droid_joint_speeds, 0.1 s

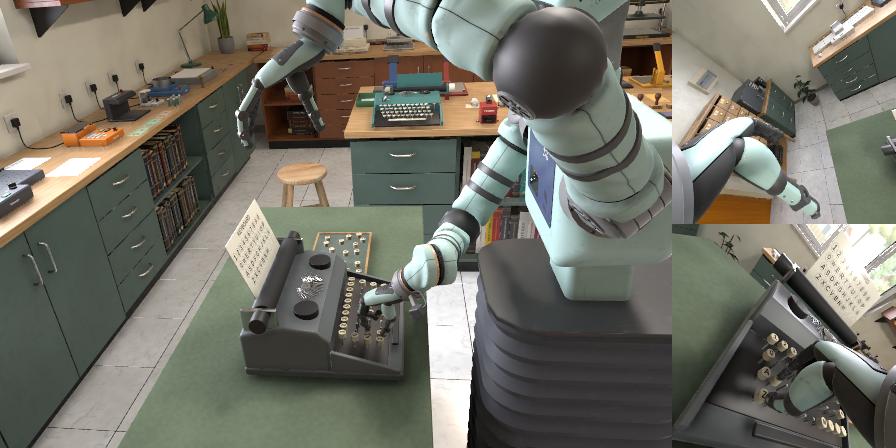R joints 35 0 -61 98 37 -139 135, 375 52 73, 9 -2 -100, 94 -32 9, 12, tips 13 22 104, 13 56 104, 6 37 62. L joints 138 72 -99 97 133 -115 115, 467 240 544, 0 0 -100, -87 -50 0, 81, tips 13 10 103, 18 -89 104, 3 -90 105. Torso joints 321. Base. Camera 306 888 746, 14 -88 -46, -99 -12 -7

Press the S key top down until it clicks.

[-0.06, -0.03, 0.18, 0.29, 0.17, -0.38, -0.03, 0.86, 0.000, 0.000, 0.000, 0.000, 0.000, 0.000, 0.000, 0.000, 0.000, 0.03, 0.00, 0.00, 0.01, 0.02, -0.02, 0.02, 0.00, 0.000, 0.000, 0.000, 0.000, 0.000, 0.000, 0.000, 0.000, 0.000, -0.003, 0.000, 0.000, 0.00]
